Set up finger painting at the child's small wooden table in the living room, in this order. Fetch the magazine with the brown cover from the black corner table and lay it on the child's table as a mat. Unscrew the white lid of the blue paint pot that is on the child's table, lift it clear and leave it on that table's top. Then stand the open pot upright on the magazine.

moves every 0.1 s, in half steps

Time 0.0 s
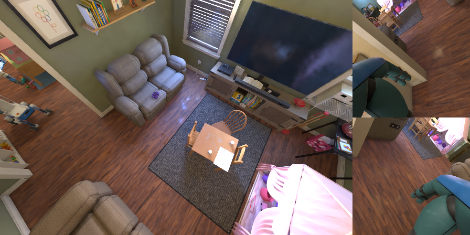C562 R000865464500600500597500475096t515488623i521606624m504606625e000820414 L000856583500600500403500525096t515512623i521394624m504394625e000810662

R497498499 L497496499
L496498497
L494498492495498503500
L489500483487496506500
L485502469477494511500e502504499
L478502455468490516500e504504498
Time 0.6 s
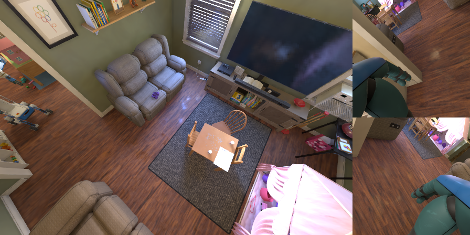C562 R000865464500600500597500475096t515488623i521606624m504606625e000820414 L000856579495600491403497523096t515512623i521394624m504394625e000811662

L471498445460486522500e502508499
L464496435451484528500e503512496
L461488425444480536500e504510498
R498498501 L458480418437474544500e506510495
L459466415431468554500e504510498
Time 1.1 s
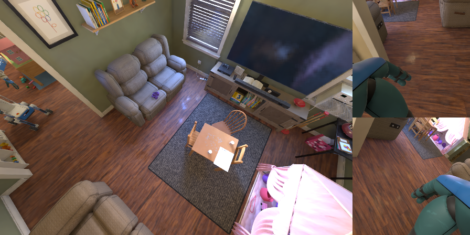C562 R000865464500600500597500475096t515488623i521606624m504606625e000820414 L000855563477585453403481513096t515512623i521394624m504394625e000813662

L460454417426464563500e502512499
L466442421422460573500e502518499
L478428428422456582500e504518498
L493414436418454591500e506520495
L511404450414454598500e507524492
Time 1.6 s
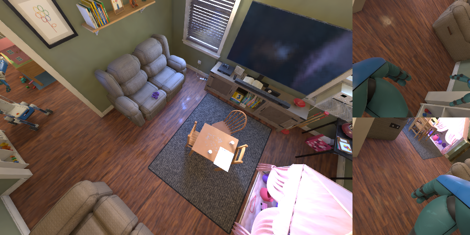C562 R000865464500600500597500475096t515488623i521606624m504606625e000820414 L000836539473508404433427513096t515512623i521394624m504394625e000816661

L530402465410454608500e508532489
L548412485411456614500
L562426503410458622500
L571446519410460626500
L579470530409462629500
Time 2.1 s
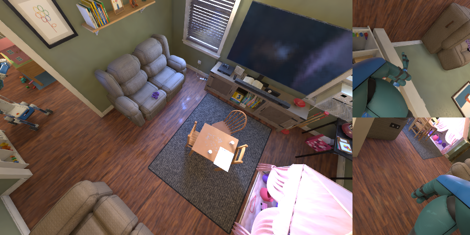C562 R000865464500600500597500475096t515488623i521606624m504606625e000820414 L000814537534443425498420560096t515512623i521394624m504394625e000824658

L583488538406462626500e512532483
L583506542401462622500e516536479
L576526546400460620500e517538476
L561552544405460615500e516538474
L544572536408460612500e517536472
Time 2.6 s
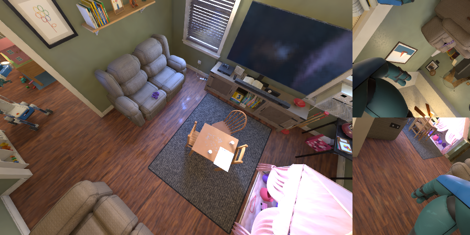C562 R000865464500600500597500475096t515488623i521606624m504606625e000820414 L000820550600495491509518598096t515512623i521394624m504394625e000833653

L525586528414460606500e515536472
L507590519423460598500e515532472
L494578510434460583500e518528469
L486564503447460570500e521528465
L479552497460464560500e522526463
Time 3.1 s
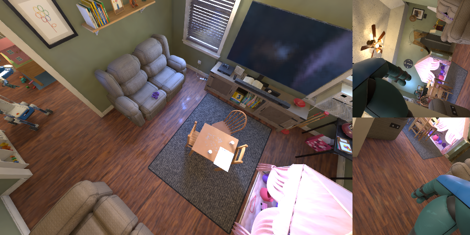C562 R000865464500600500597500475096t515488623i521606624m504606625e000820414 L000844555572569502445556561096t515512623i521394624m504394625e000841646

L472546493467468556500e520522464
L469538491473470549500e519518466
L467534492480474541500e516516470
L467528492484478537500e515514475
L471522492488482530500e514510478
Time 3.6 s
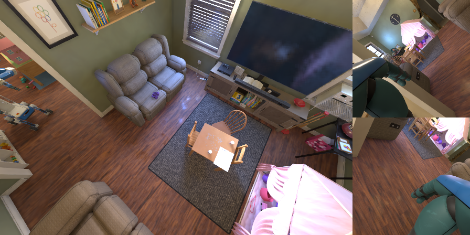C562 R000865464500600500597500475096t515488623i521606624m504606625e000820414 L000855553537593497413536532096t515512623i521394624m504394625e000846638

L475516494492486524500
L480512496494490516500
L486504498496494511500
hold
hold
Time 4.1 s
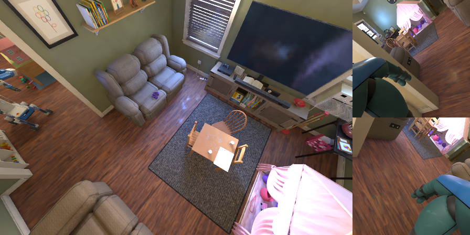C562 R000865464500600500597500475096t515488623i521606624m504606625e000820414 L000859552524597495406525523096t515512623i521394624m504394625e000847635

hold
hold
hold
L498494501
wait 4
Le491530482
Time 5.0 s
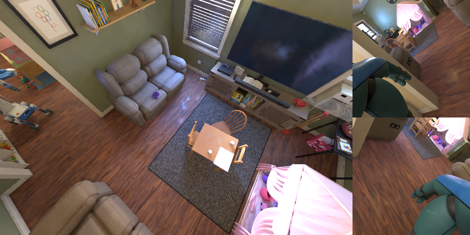C562 R000865464500600500597500475096t515488623i521606624m504606625e000820414 L000858552524597495406525523096t515512623i521394624m504394625e000847635

Le482560462
L497498499e475572450
Le476570445
Le474564442
Le471562436
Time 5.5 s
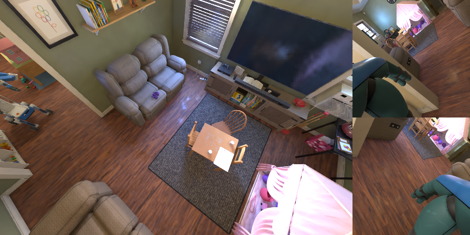C562 R000865464500600500597500475096t515488623i521606624m504606625e000820414 L000858551524597495406525523096t515512623i521394624m504394625e000863624

L498498501e471554436
Le481534456
hold
hold
hold
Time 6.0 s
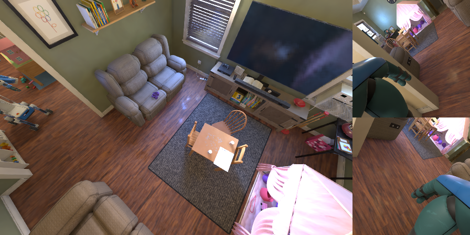C562 R000865464500600500597500475096t515488623i521606624m504606625e000820414 L000858552524597495406525523096t515512623i521394624m504394625e000871615

B501500500
B503499500
B507498500
B512497500
B516496500
